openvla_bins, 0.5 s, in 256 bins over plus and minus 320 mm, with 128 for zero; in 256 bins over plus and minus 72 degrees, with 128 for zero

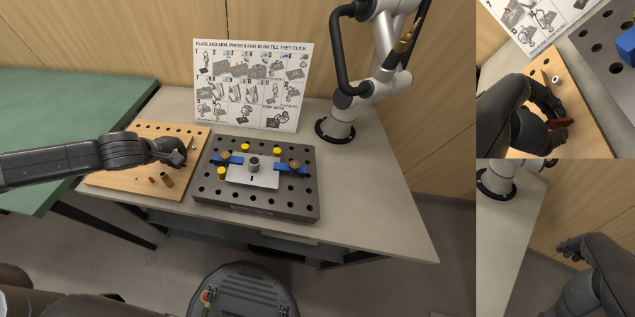R 477 60 251, 3 60 80, 37 -75 55, 96, tips 15 -12 123, 21 106 124, 4 106 125, -13 107 122, -28 104 102. L -191 12 562, 4 56 83, -19 81 -55, 13, tips 15 -33 124, 24 -61 126, 7 -61 125, -10 -40 66, -21 -39 60. Base. Head 12 44. Camera 495, -3 -60 -80

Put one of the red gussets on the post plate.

128 128 128 128 128 128 255 128 128 128 128 128 128 128 128 128 128 128 128 128 128 128 128 128 128 128 128 128 10 128 127 128 128 130 128 128 130 128 128 128 128 128 128 128 128 128 128 128 128
